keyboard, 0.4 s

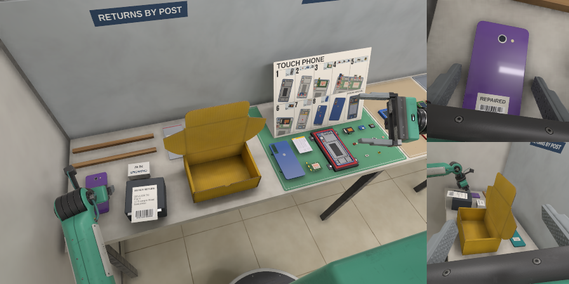R 412 482 443, -99 7 9, 5 -43 90, 110. L -366 806 370, -16 82 55, 96 -1 29, 92. Base. Camera 1642, 3 81 59, 100 -4 0

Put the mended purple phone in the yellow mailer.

L> r1 x8
